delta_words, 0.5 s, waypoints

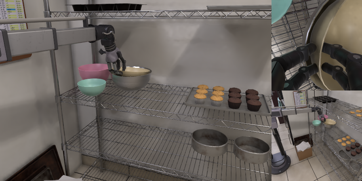R -97 320 1256, 22 91 35, 49 -41 77, 3, tips 19 -7 147, 18 12 148, -18 15 146, -18 -3 144. Camera 448, 0 32 95, 100 1 0

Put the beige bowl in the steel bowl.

R left 1 up 15 near 1 tipaway 7 tipright 4 open 18t500489500i500508499m500507501r500485502
